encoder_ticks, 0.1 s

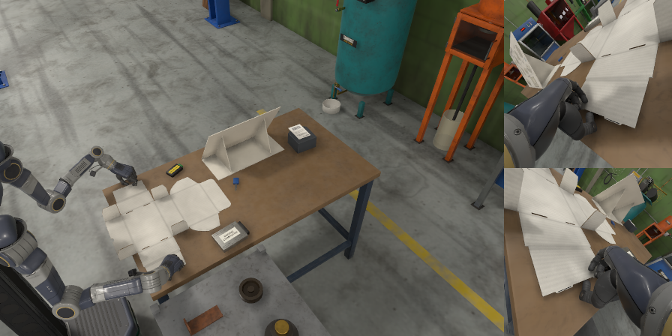R joints 52 21 -32 76 56 -75 -71, 506 -274 799, 15 14 -98, 68 70 20, 11, tips 16 28 106, 17 66 108, 6 43 74, -10 40 66, -22 39 60. L joints 34 21 -1 74 48 -84 -79, 502 302 800, 15 -14 -98, -70 69 -21, 11, tips 17 -28 107, 17 -65 108, 6 -43 75, -10 -40 66, -21 -39 60. Torso joints 604. Base. Camera 419 -1184 2186, 34 64 -69, 86 -50 -4
2638,2288,1687,2914,2689,1189,1237,11,16,28,106,17,66,108,6,43,74,-10,40,66,-22,39,60,2430,2283,2041,2888,2593,1098,1153,11,17,-28,107,17,-65,108,6,-43,75,-10,-40,66,-21,-39,60,604,0,0,2048

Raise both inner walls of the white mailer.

2631,2278,1685,2929,2684,1193,1252,12,18,28,107,17,66,108,6,44,75,-10,40,66,-22,39,59,2419,2273,2037,2908,2592,1100,1170,11,17,-28,107,17,-66,108,6,-43,75,-10,-40,67,-21,-39,60,603,0,0,2048
